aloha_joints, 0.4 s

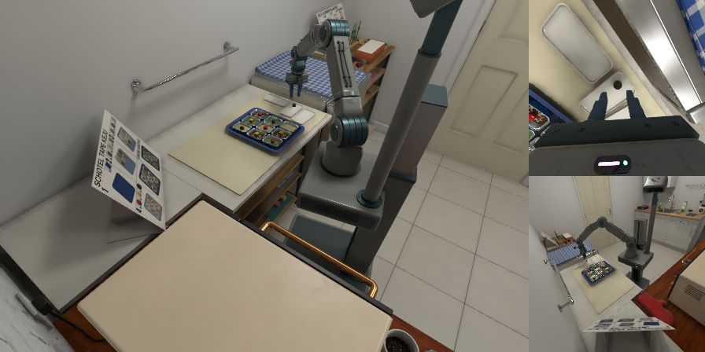R joints 58 45 6 84 -6 52 -3, 405 -479 83, 0 0 -100, -73 -68 0, 34. Torso joints 499. Base. Camera 26 967 872, 25 -68 -69, -93 -38 3
[1.014, 0.778, 0.106, 1.464, -0.100, 0.906, -0.051, 0.31, 0.499, 0.000, 0.000, 0.000]

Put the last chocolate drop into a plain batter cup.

[1.011, 0.810, 0.101, 1.467, -0.102, 0.871, -0.050, 0.31, 0.499, 0.000, 0.000, 0.000]
